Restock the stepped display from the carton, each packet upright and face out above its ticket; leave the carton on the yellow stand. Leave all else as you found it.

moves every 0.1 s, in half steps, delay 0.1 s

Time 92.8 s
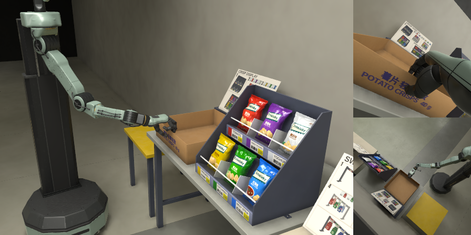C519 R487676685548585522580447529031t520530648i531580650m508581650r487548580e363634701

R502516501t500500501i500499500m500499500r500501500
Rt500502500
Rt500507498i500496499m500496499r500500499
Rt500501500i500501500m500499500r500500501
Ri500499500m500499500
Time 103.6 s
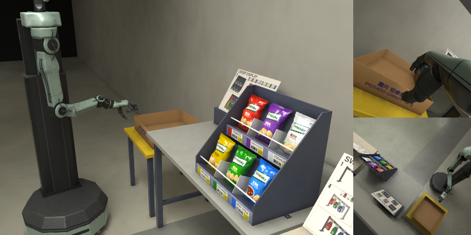C519 R409697831549585521580447529074t519510649i531603650m508603650r487548579e309657737

done
